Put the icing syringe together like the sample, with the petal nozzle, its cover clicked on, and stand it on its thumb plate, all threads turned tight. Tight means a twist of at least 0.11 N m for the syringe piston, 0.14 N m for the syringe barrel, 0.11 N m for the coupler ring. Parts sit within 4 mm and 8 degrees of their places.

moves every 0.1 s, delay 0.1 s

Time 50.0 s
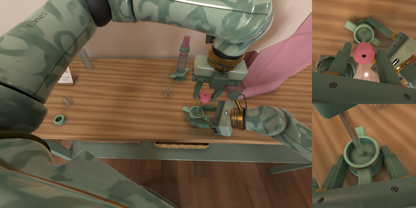C554 R535609317426553540548500588058e616571234 L537581315500600500600500506044e468521334 E529554

L500499500501443499500
L499500500500442500500
L499499500500441500500
L499499500500442499500
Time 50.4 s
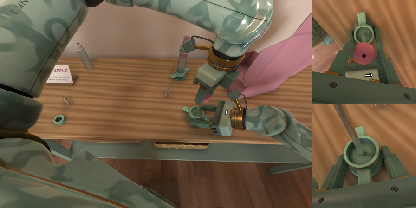C554 R535609317426553540548500588058e616571234 L537581315500600500558500581044e469511330 E529554

L499499500500442499500
L499499499500442500500e505475486
L500499500501442500500
L500499500501442499500
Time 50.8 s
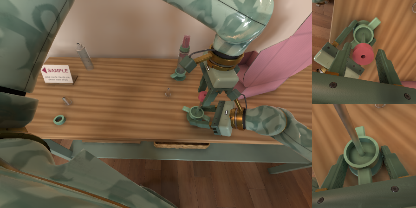C554 R535609317426553540548500588058e616571234 L537581315500600500473500596044e471501325 E529554

L499499500500442499500e502492494
L499499499500442499500e500499499
L500500500501442499500e499501501
L500500500501442500500e500503502
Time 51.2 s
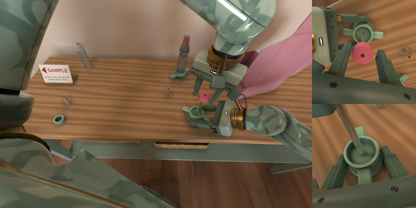C554 R535608316426553540548500588058e616571234 L537581315500600500408500540044e471498323 E529554

L499500499500444500500
L499500500500455499500
L500499499501469499460
L500499499500484500460
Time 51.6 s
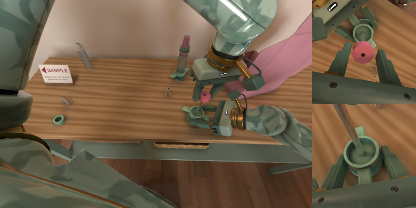C554 R535608316426553540548500588058e616571234 L537581315500600500406500467044e473495320 E529554

L500499499500495500467
hold
L499499500500504500500
L500499499500519500500
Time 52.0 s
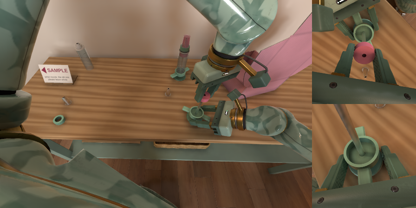C554 R535608316426553540548500588058e616571234 L537581315500600500409500459032e473495319 E529554

L500499499500536500500
L500499499499549501500
L500499499499555501500
L500499499499557500500
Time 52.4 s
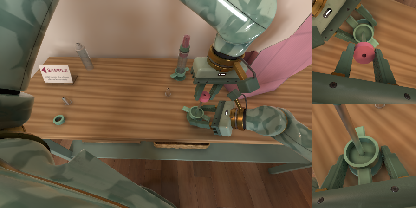C554 R535608316426553541548500588058e616571234 L537581315500600501401500517032e470502326 E529554

L500500499499558501500
L500499499499559501500
L500499499499558501500
L500499499499558501500
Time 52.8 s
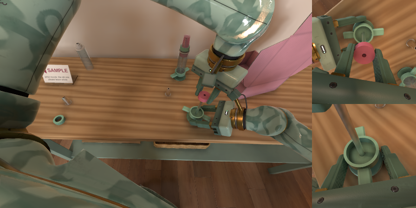C554 R535608316426553540548500588058e616571234 L537581315500600500451500587032e468513331 E529554

L500499499499558501500
L500499499499558501500
L500499499499558501500
L500499499499558501500
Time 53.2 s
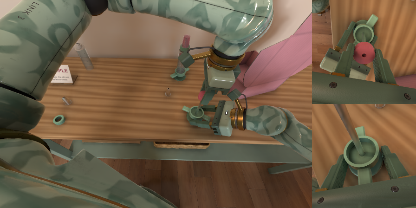C554 R535608316425553540548500588058e616571234 L537581315500600500537500593032e468523334 E529554

L500499499499558501500
L500499499500558501500
L500499499500558500500e502526502
L500499499499558501500
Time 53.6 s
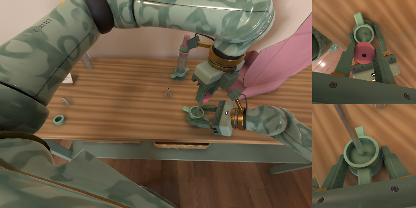C554 R535608316425553540548500588058e616571234 L537581315500600500595500530032e469534335 E529554

L500499499499558501500
L500499499500558500500
L500499499500558500500e506524497
L500499499500558501500
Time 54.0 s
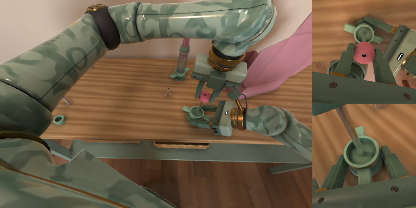C554 R535608316425553540548500588058e616571234 L537581315500600500583500445032e470544335 E529554

L500499499500558501500e504515497
L500499499500558500500e501507499
L500499499500558500500e500501500
L500499499500559500500e500500500
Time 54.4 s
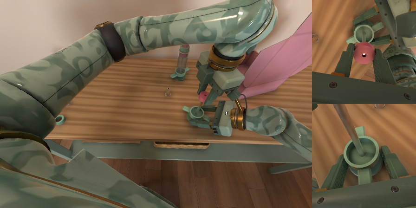C554 R535608316426553541548500588058e616571234 L537581315500600500509500400032e471548334 E529554

L500499499500558500500e500500500
L500499499500558500500
L500499499500556500500
L501499499500545500500
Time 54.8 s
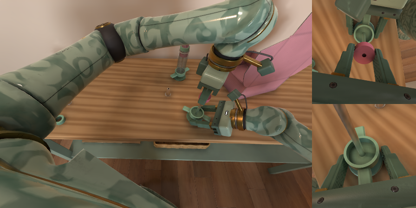C554 R535608316426553541548499588058e616571234 L537581315500600500429500430032e472551333 E529554

L501499499500531500500
L500499499500517500500
hold
hold
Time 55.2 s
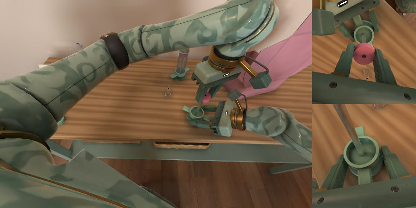C554 R535608316426553541548500587058e616571234 L537581315500600500408500462033e473554333 E529554

R499500499500499500522 L500499500500501500513
hold
hold
hold
